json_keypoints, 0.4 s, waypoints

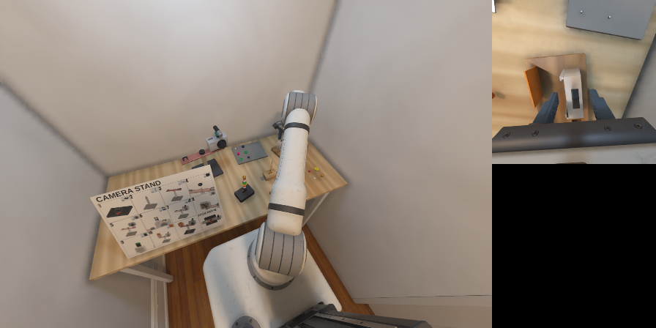R 622 -393 75, 0 0 -100, 98 21 1, 53. Base. Camera -5 121 774, 59 -25 -77, -38 -92 0
{"arm": {"points": [621.5, -393.3, 194.8, 586.5, -400.7, 74.6, 657.6, -385.5, 75.0]}, "base": [0.0, 0.0, 0.000]}

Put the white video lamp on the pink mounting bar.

{"arm": {"points": [621.5, -393.6, 177.2, 586.7, -401.0, 57.0, 657.7, -385.8, 57.4]}}
